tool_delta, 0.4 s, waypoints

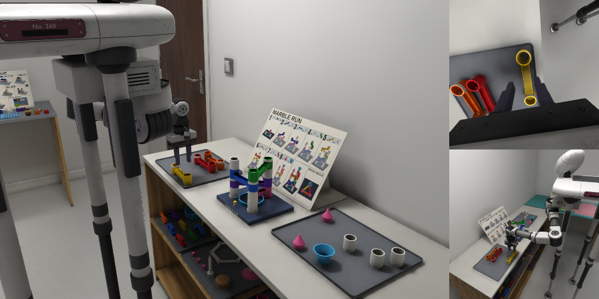R -178 568 1384, 0 100 -1, -82 0 -57, 40. Base. Camera 662, -1 35 94, 100 2 0

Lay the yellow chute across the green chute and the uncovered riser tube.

R484504515500499509500 B500500500
